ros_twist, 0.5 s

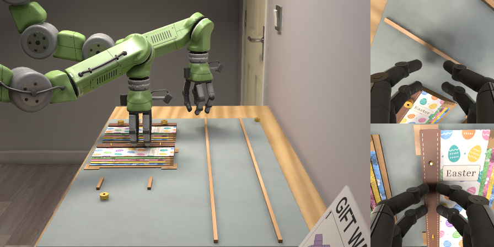R 434 54 847, 0 0 -100, 0 -100 0, 10, tips 18 -12 147, 18 14 147, -18 14 147, -18 -15 147. L 598 252 884, 0 0 -100, 50 -87 0, 30, tips 18 23 147, 18 -23 147, -18 -23 147, -18 23 146. Base. Camera 575 -1206 1289, -1 95 -30, 100 1 -1

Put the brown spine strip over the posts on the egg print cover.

right_twist: {linear: {x: -0.001, y: 0.000, z: 0.008}, angular: {x: 0.00, y: 0.00, z: 0.00}}
right_gripper: {position: 0.024}
right_thumb: {thumb_x: 0.000, thumb_y: -0.032, thumb_z: 0.007}
right_index: {index_x: 0.000, index_y: 0.038, index_z: 0.009}
right_middle: {middle_x: 0.000, middle_y: 0.040, middle_z: 0.008}
right_ring: {ring_x: 0.000, ring_y: -0.034, ring_z: 0.010}
left_twist: {linear: {x: 0.000, y: 0.000, z: 0.000}, angular: {x: 0.00, y: 0.00, z: 0.00}}
left_gripper: {position: 0.030}
left_thumb: {thumb_x: 0.000, thumb_y: 0.000, thumb_z: 0.000}
left_index: {index_x: 0.000, index_y: 0.000, index_z: 0.000}
left_middle: {middle_x: 0.000, middle_y: 0.000, middle_z: 0.000}
left_ring: {ring_x: 0.000, ring_y: 0.000, ring_z: 0.000}
cmd_vel: {linear: {x: 0.000, y: 0.000}, angular: {z: 0.000}}
